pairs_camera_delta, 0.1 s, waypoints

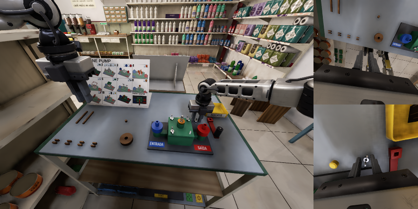R 221 86 586, 0 79 61, 100 3 -4, 27. L -230 -21 333, 0 78 62, 100 5 -6, 16. Base. Head -3 38. Camera 451, 0 -79 -62

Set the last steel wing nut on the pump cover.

R: position x=+0 y=+0 z=+0 rotation rx=+0.1 ry=+0.4 rz=+0.3 grip=-27 | L: position x=+1 y=+0 z=+0 | base forward=+0 left=+0 turn_left=-0.1 | head pan=-0.1 tilt=-0.1
